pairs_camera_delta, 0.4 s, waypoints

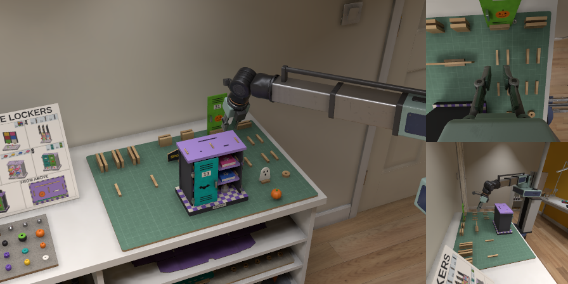R 56 -57 1797, -17 54 82, 92 -21 32, 24. Base. Camera 1095, 1 -82 -57

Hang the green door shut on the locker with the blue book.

position x=-50 y=-20 z=+78 rotation rx=+0.4 ry=+0.3 rz=+0.5
